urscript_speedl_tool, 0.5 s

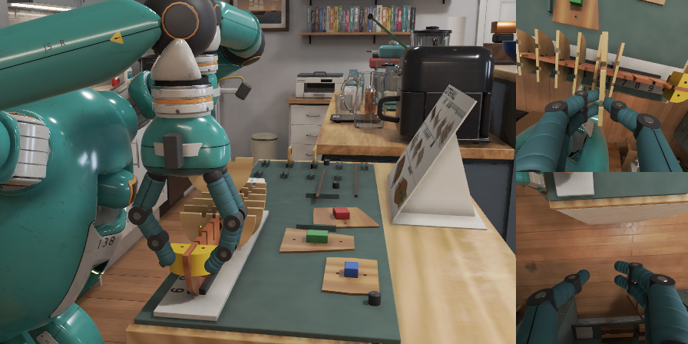R -71 218 557, 2 100 0, 99 -2 -16, 34, tips 0 -26 145, 12 25 146, -12 25 147. L -94 197 930, 0 100 6, -1 6 -100, 1, tips 0 9 145, 12 -9 146, -12 -9 146. Base. Camera 384, 0 23 97, 100 0 0

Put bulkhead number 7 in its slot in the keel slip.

speedl(in_tool([0.000, 0.000, 0.000, 0.00, 0.00, 0.00]), a=5) # right
rq_move(186) # right
set_thumb([0.000, 0.000, 0.000]) # right
set_index([0.000, 0.000, 0.000]) # right
set_middle([0.000, 0.000, 0.000]) # right
speedl(in_tool([-0.014, 0.101, 0.018, 0.01, 0.01, 0.25]), a=5) # left
rq_move(254) # left
set_thumb([0.000, 0.000, 0.000]) # left
set_index([0.000, 0.000, 0.000]) # left
set_middle([0.000, 0.000, 0.000]) # left
set_base([0.000, 0.000, 0.000])
